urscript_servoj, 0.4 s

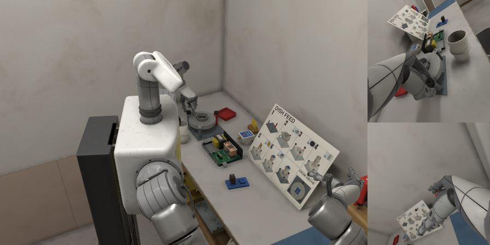R joints 29 42 -5 110 -97 57 -116, 578 -105 436, -7 97 -24, 99 4 -12, 104, tips 9 -10 133, 25 112 135, 7 113 135, -11 113 131. L joints -16 60 50 52 85 -100 -96, 181 828 93, 0 0 -100, -76 65 0, 20, tips 14 -25 134, 16 -76 135, 7 -47 80, -11 -44 71. Torso joints 811. Base. Camera 145 -897 1165, 0 83 -55, 100 -3 -4
servoj([0.5120, 0.7260, -0.0866, 1.9224, -1.6863, 0.9956, -2.0234]) # right
rq_move(0) # right
set_thumb([0.009, -0.010, 0.133]) # right
set_index([0.025, 0.112, 0.135]) # right
set_middle([0.007, 0.113, 0.135]) # right
set_ring([-0.011, 0.113, 0.131]) # right
servoj([-0.2777, 1.0432, 0.8655, 0.9154, 1.4896, -1.7538, -1.6826]) # left
rq_move(206) # left
set_thumb([0.014, -0.025, 0.134]) # left
set_index([0.016, -0.076, 0.135]) # left
set_middle([0.007, -0.047, 0.080]) # left
set_ring([-0.011, -0.044, 0.071]) # left
set_torso([0.811])
set_base([0.000, 0.000, 0.0000])

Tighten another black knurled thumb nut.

servoj([0.5126, 0.7254, -0.0871, 1.9202, -1.6859, 0.9956, -2.0249]) # right
servoj([-0.4073, 0.7636, 1.0410, 1.4093, 1.2434, -1.4148, -0.8564]) # left
set_index([0.016, -0.075, 0.135]) # left
set_middle([0.007, -0.047, 0.081]) # left
set_ring([-0.011, -0.043, 0.070]) # left
set_base([0.000, 0.000, 0.0002])
